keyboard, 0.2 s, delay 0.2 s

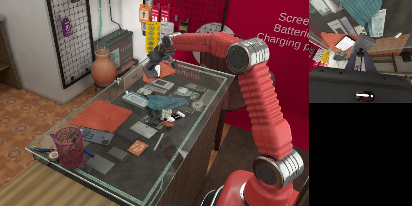R 2 662 1282, -37 76 54, -83 0 -56, 27. Camera 772, 2 58 82, 100 -4 0

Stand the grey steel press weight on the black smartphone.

> d8 f6 w45 e6 x18
